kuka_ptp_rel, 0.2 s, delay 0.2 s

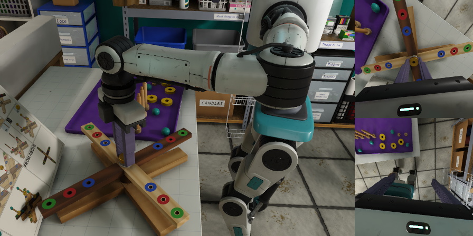R joints 141 38 -93 115 -41 98 -100, 278 -128 347, 0 0 -100, 0 -100 0, 128. L joints 32 94 -34 99 -87 87 -119, 358 536 96, 0 0 -100, -81 59 0, 29. Torso joints 385. Base. Camera 102 991 568, 22 -79 -57, -95 -29 3

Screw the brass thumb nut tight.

L: GRIP(42.0)
